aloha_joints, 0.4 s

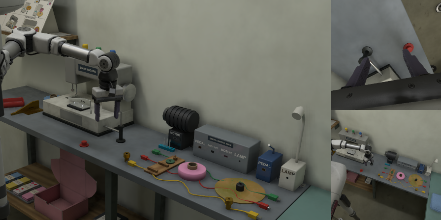R joints -27 99 95 115 86 85 36, 631 -214 133, 4 6 -100, -83 56 0, 69. Torso joints 607. Base. Camera -691 -1049 708, 86 38 -33, 42 -91 5
[-0.465, 1.732, 1.652, 2.014, 1.501, 1.484, 0.626, 0.63, 0.607, 0.000, 0.000, 0.000]

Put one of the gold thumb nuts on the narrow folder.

[-0.220, 1.676, 1.686, 1.952, 1.516, 1.431, 0.350, 0.53, 0.607, 0.000, 0.000, 0.000]
